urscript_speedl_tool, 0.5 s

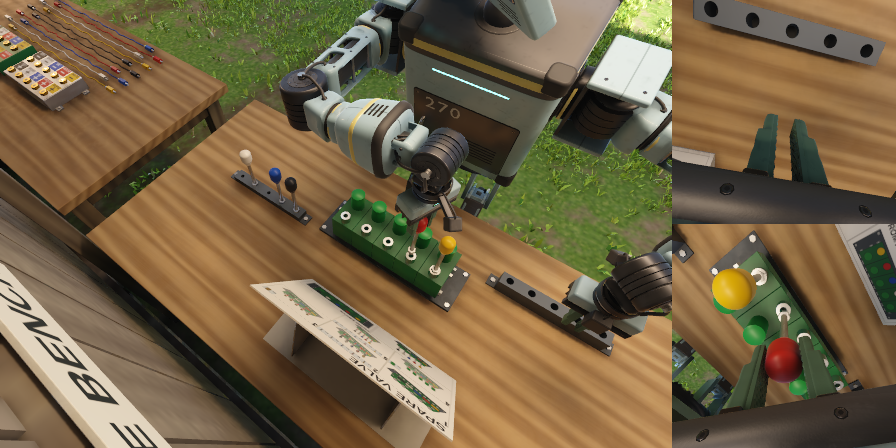R 153 653 395, 1 100 1, -86 1 -52, 30. L 451 734 211, -1 100 0, 80 1 -60, 14. Base. Camera 904, -3 85 52, 100 3 0

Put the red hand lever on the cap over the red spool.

speedl(in_tool([0.001, -0.003, 0.000, 0.00, -0.01, -0.02]), a=5) # right
rq_move(255) # right
speedl(in_tool([0.000, 0.000, 0.000, 0.00, 0.00, 0.00]), a=5) # left
rq_move(222) # left
set_base([0.000, 0.000, 0.000])
